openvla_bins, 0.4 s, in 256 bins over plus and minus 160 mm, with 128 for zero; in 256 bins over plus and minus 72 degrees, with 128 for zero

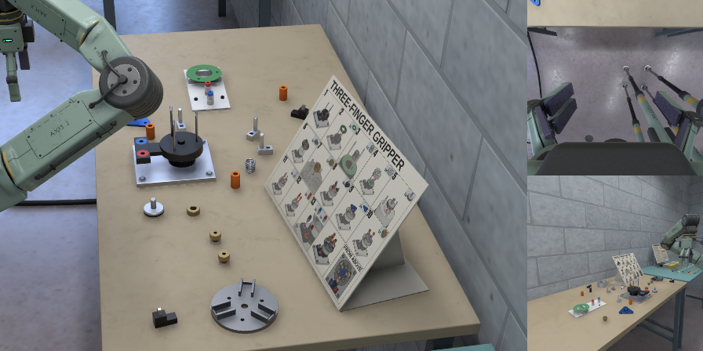R -501 -185 1736, -3 81 58, 18 58 -80, 120. Base. Camera 1139, 3 -81 -58

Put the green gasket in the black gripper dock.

128 128 128 128 128 128 255 133 166 125
